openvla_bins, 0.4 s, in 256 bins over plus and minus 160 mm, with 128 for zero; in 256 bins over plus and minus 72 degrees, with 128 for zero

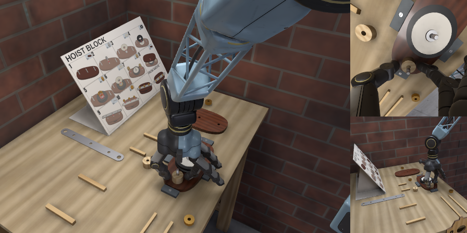R 8 165 832, -2 77 64, 100 2 1, 38, tips 0 -32 176, 30 118 162, 0 29 178, -30 117 163. Camera 688, 2 -78 -63

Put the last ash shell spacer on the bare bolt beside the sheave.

128 123 124 128 128 128 75 128 125 128 128 130 127 128 132 128 128 130 127
